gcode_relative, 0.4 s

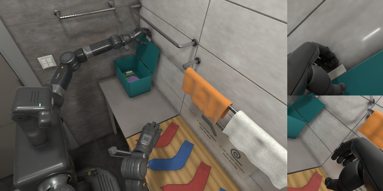R 455 -121 1084, 42 38 -83, 62 55 56, 41, tips 14 19 124, 21 75 125, 4 75 125, -12 75 121, -28 77 109. L 746 467 1205, 82 0 -57, -57 0 -82, 45, tips 15 -17 124, 21 -77 125, 4 -77 125, -13 -78 122, -27 -80 109. Base. Camera 258 -457 1755, 31 61 -73, 90 -44 0

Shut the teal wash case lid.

T1 G91 G1 X0.0 Y0.0 Z0.0 A0.0 B0.0 C0.0 S41.0
T2 G91 G1 X0.4 Y0.5 Z-7.0
